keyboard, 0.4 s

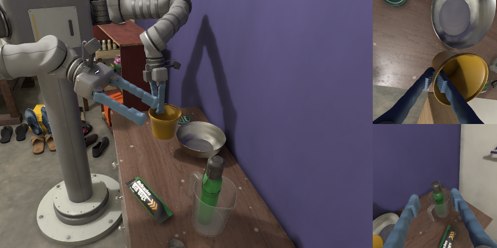R -69 322 527, 90 35 -25, -27 1 -96, 66. L -59 504 829, 12 97 -21, 46 -24 -85, 3. Camera 673, 5 56 83, 100 -9 0

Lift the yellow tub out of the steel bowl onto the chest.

L> a31 f46 s5 e3 x3
